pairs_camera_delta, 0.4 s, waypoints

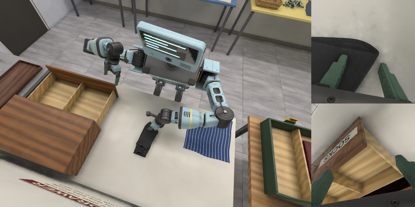R -291 -164 951, -31 68 66, 67 65 -35, 110. L -24 152 1009, -39 38 84, 52 -66 54, 56. Base. Camera 969, 5 -51 -86

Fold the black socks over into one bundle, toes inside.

R: position x=+0 y=+0 z=+0 | L: position x=-3 y=+6 z=+2 rotation rx=+0.6 ry=+0.4 rz=+0.1 grip=-31 | base forward=+0 left=+0 turn_left=+0.0
